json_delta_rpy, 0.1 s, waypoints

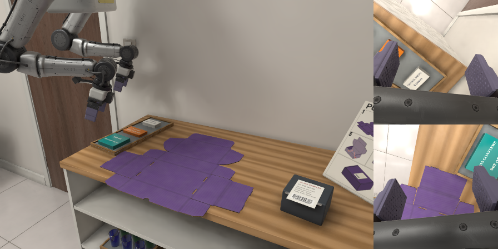R 56 -189 211, -34 0 -94, 0 100 0, 94. L 56 191 211, -34 0 -94, 1 100 0, 94. Base. Camera 438 -1195 581, -3 92 -38, 100 3 -1

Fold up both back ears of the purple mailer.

{"right": {"position": {"x": 0.5, "y": -1.5, "z": -0.2}, "rotation": {"roll": 0.5, "pitch": -0.8, "yaw": 0.3}}, "left": {"position": {"x": 0.9, "y": -1.4, "z": 0.2}, "rotation": {"roll": -0.4, "pitch": -0.4, "yaw": 0.4}}, "base": {"forward": 22.3, "left": -11.2, "turn_left": 3.5}}
